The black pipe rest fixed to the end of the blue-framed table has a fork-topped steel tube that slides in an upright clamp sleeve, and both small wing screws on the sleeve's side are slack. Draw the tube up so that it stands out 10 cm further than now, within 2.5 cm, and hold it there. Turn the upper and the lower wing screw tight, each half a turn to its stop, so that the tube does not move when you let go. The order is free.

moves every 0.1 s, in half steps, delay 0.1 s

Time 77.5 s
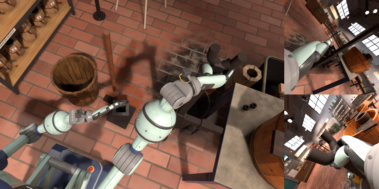C567 R572634342538507592592502461022t508529621i518576623m504557623r487567621e496695265 L489743318586504448449494414028t555396575i526360601m505346602r482355597e363784308

L598518480500504504500e563432521
L598516485498504505500e562414528
L596518485499504507500e567402524
L590516488501504506500e570392516
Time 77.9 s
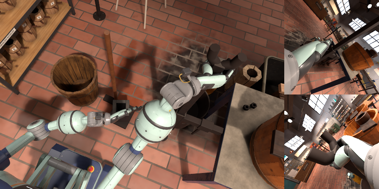C567 R572634342538507592592502461022t508529621i518576623m504557623r487567621e496695265 L511748314583507445445491417028t555396575i526360601m505346602r482355597e377772310

L569512493500502504500e558410504
L544506496499502503500
L531504496498502501500
L526502495498502501500
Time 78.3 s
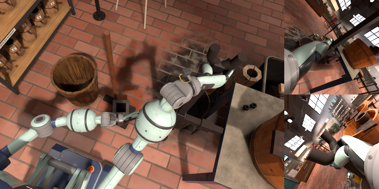C567 R572634342538507592592502461022t508529621i518576623m504557623r487567621e496695265 L525752313581509442443489419028t555396575i526360601m505346602r482355597e389755311

L522500500e536448487
L519498503503498501500e534476477
L513498499503498501500e530512468
L504500490e519524472
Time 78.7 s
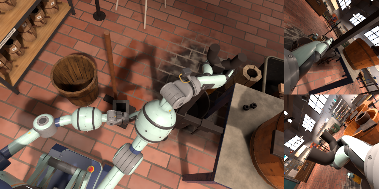C567 R572634342538507592592502461022t508529621i518576623m504557623r487567621e496695265 L532753315580510441442490419028t555396575i526360601m505346602r482355597e396745309

Le509518485
hold
hold
hold
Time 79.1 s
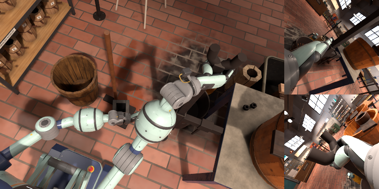C567 R572634342538507592592502461022t508529621i518576623m504557623r487567621e496695265 L533754315580510441442489419028t555396575i526360601m505346602r482355597e399746306

hold
hold
Le500496500
hold
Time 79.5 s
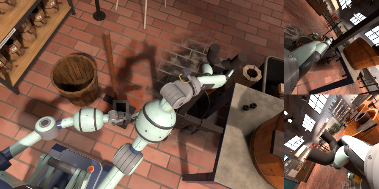C567 R572634342538507592592502461022t508529621i518576623m504557623r487567621e496695265 L533754315580510441442489419028t555396575i526360601m505346602r482355597e399746306

Le501490502
L490490491
Le501496497
hold
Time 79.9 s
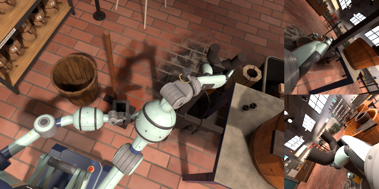C567 R572634342538507592592502461022t508529621i518576623m504557623r487567621e496695265 L533754315580510441442489419028t555396575i526360601m505346602r482355597e399742307

hold
L492492492500498500500e506508493
L493494494e509510492
L499498494500500500500e516522480
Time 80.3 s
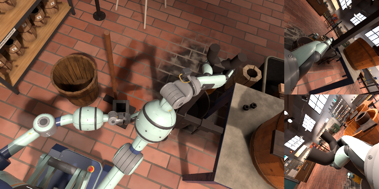C567 R572634342538507592592502461022t508529621i518576623m504557623r487567621e496695265 L533754315581510442443489419028t555396575i526360601m505346602r482355597e399739308

L502510495500502500500e520542470
L505510496500502500500e526532465
L505506496e527514467
L502498490
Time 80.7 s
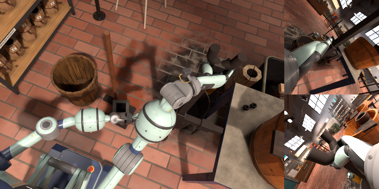C567 R572634342538507592592502461022t508529621i518576623m504557623r487567621e496695265 L535757316580510441442488419028t555396575i526360601m505346602r482355597e401742304

L497502484
L493506483
L493510483
L493512488
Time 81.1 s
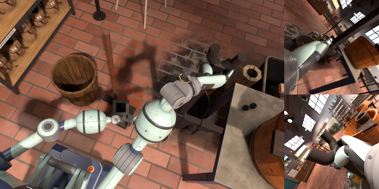C567 R572634342538507592592502461022t508529621i518576623m504557623r487567621e496695265 L536759313580510441442488419028t555396575i526360601m505346602r482355597e403743302

L491512489
L490514491
L490514496
L488512498e507516486
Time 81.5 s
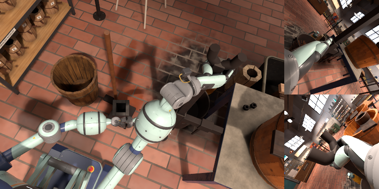C567 R572634342538507592592502461022t508529621i518576623m504557623r487567621e496695265 L536764312580510441442488419028t555396575i526360601m505346602r482355597e403746302

L487510501e505512487
hold
L492498497
hold
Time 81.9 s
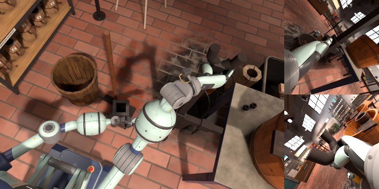C567 R572634342538507592592502461022t508529621i518576623m504557623r487567621e496695265 L535766313580510441442488419028t555396575i526360601m505346602r482355597e402748301

hold
hold
hold
R486480488 L477488492
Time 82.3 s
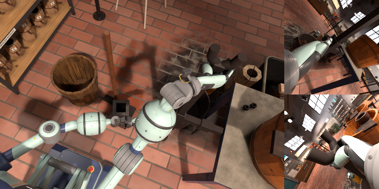C567 R572634342538507592592502461022t508529621i518576623m504557623r487567621e496695265 L535767313580510441442488419028t555396575i526360601m505346602r482355597e403748301

L455486491501498497500
R487478490 L432480494501496497500
L421476492501498497500
L411472494501498497500e421474564
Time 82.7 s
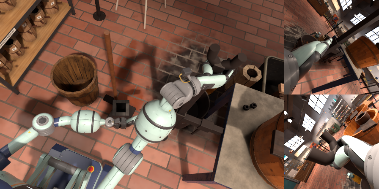C567 R572634342538508592592502461022t508529621i518576623m504557623r487566621e496695265 L526765312581510443444489418028t555396575i526360601m505346602r482355597e393747311

R486476488 L401472496500498496500e419462560
L393466500502498495500e410458555
L390464503500498496500e411472546
R486474488 L392462507500498496500e403482539
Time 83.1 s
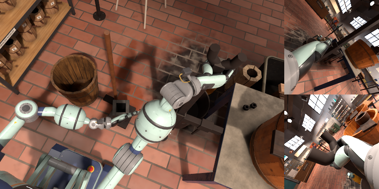C567 R572634342538508592592502461022t508529621i518576623m504557623r487566621e496695265 L505760313583508445446491417028t555396575i526360601m505346602r482355597e375737324

L394462510502498495500e405480532
L394460512502498495500e404476525
R486476488 L394460512500498496500e403480522
L395460514500500496500e399488512
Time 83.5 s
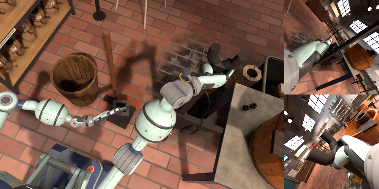C567 R572634342538507592592502461022t508529621i518576623m504557623r487566621e496694264 L484753315585506447448493415028t555396575i526360601m505346602r482355597e355729331

R486476488 L396460516502500495500
R486476488 L396460516502498495500
L397460518500498496500
R486476488 L398460520500498496500
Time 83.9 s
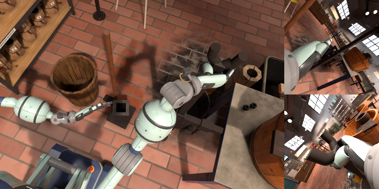C567 R572633342538507592592502461022t508529621i518576623m504557623r487566621e496693264 L463746319586504449450494414028t555396575i526360601m505346602r482355597e334724332

R485476489 L396460520502498495500
R485476489 L396458520502498495500
L398456520502498495500
R485476489 L402456520500498496500
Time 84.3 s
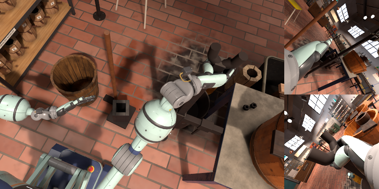C567 R572633342538507592592502461022t508529621i518576623m504557623r487566621e496692264 L442738324587502451451497413028t555396575i526360601m505346602r482355597e310722327

L410460519501498497500
L426466514501498497500
L445474508501498497500
L465482504
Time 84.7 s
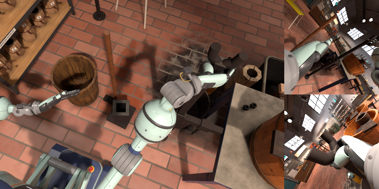C567 R572633342538507592592502461022t508529621i518576623m504557623r487566621e495692264 L425731328588501453453498412028t555396575i526360601m505346602r482355597e291723318

L482490499
L494494496
hold
hold
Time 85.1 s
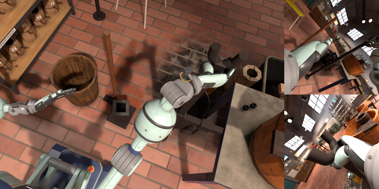C567 R572633342538507592592502461022t508529621i518576623m504557623r487566621e495692264 L422730328588500453453498412028t555396575i526360601m505346602r482355597e287724315

hold
hold
L495494493
L494492492
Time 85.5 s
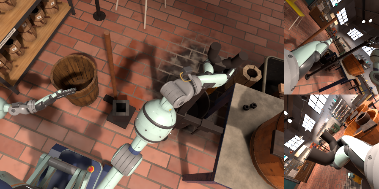C567 R572633342538507592592502461022t508529621i518576623m504557623r487566621e495692264 L422730328588500453453498412028t555396575i526360601m505346602r482355597e287724315

hold
hold
hold
R486488488
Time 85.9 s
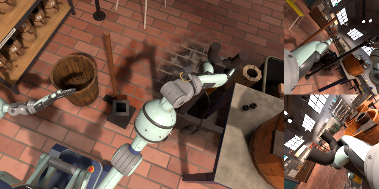C567 R572633342538507592592502461022t508529621i518576623m504557623r487566621e495692264 L422729328588500453453498412028t555396575i526360601m505346602r482355597e287723315

R487500490
R489514489
R489526489
R490536491
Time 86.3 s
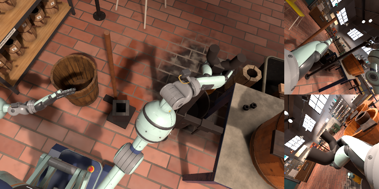C567 R572637342538507592592501462022t509529621i518576623m504557623r487567621e497697265 L422729328588500453453498412028t555396575i526360601m505346602r482355597e287723315

R490546491e517556508
R492546491
R492542491
R491532489
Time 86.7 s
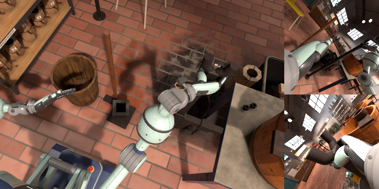C567 R571648342538507592593501462022t510530621i518576623m504557624r487567621e501711267 L422729328588500453453498412028t555396575i526360601m505346602r482355597e287723315

R491524489t507524492r501496499
R491514489
R491504489
hold
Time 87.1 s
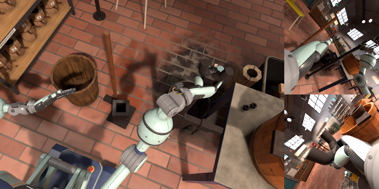C567 R571656342537507592593501462022t509530621i518576623m504557624r488567621e503721268 L422729328588500453453498412028t555396575i526360601m505346602r482355597e287723315

hold
hold
R491486489
R491490489
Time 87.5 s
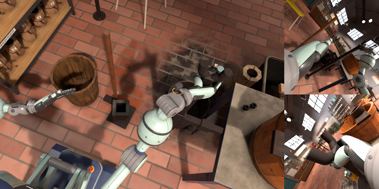C567 R571657342537507592593502462022t509530621i518576623m504557624r488567621e503722268 L422729328588500453453498412028t555396575i526360601m505346602r482355597e287723315

R491492489
R491492489
hold
hold
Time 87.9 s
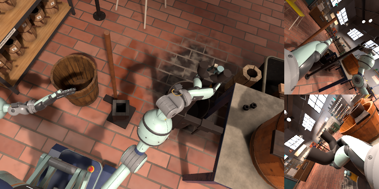C567 R571659342537507592593501462022t509530621i518576623m504557624r488567621e503724268 L422729328588500453453498412028t555396575i526360601m505346602r482355597e287723315

hold
R491486489
R491492489
R491496489
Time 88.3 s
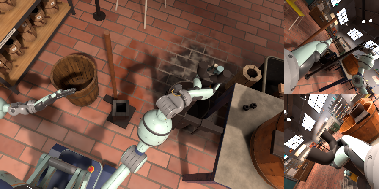C567 R571660342537507592593501462022t509530621i518576623m504557624r488567621e503725268 L422729328588500453453498412028t555396575i526360601m505346602r482355597e287723315

R491494489
R491492489495500498500
hold
hold
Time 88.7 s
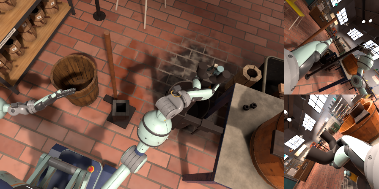C567 R571661342537507593593500463021t511530621i519575623m504558624r488567621e503727267 L422729328588500453453498412028t555396575i526360601m505346602r482355597e287723315

hold
R493484488
R493480488
R491474489
